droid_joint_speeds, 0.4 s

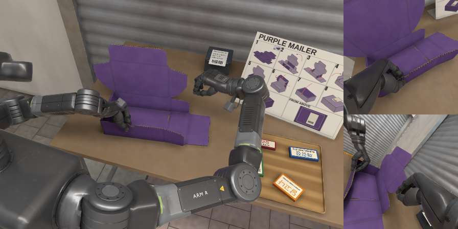R joints 66 46 -41 64 122 -74 -68, 595 -250 962, 16 51 -85, 27 80 53, 0, tips 14 44 123, 21 53 126, 4 53 124, -12 51 121, -28 53 110. L joints 61 21 -68 115 33 -91 90, 443 -28 842, -8 -32 -94, -99 -10 12, 0, tips 16 -41 123, 21 -53 125, 5 -53 124, -13 -51 121, -28 -50 110. Torso joints 238. Base. Camera -135 -420 1651, 64 23 -74, 35 -94 1

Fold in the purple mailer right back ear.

[0.00, 0.00, 0.00, 0.00, 0.00, 0.00, 0.00, 1.00, 0.000, 0.000, 0.000, 0.000, 0.000, 0.000, 0.000, 0.000, 0.000, 0.000, 0.000, 0.000, 0.000, 0.000, 0.000, -0.02, 0.32, 0.04, 0.26, 0.26, 0.14, -0.21, 1.00, 0.000, 0.000, 0.000, 0.000, 0.000, 0.000, 0.000, 0.000, 0.000, 0.000, 0.000, 0.000, 0.000, 0.000, 0.000, -0.001, 0.000, 0.000, 0.000]
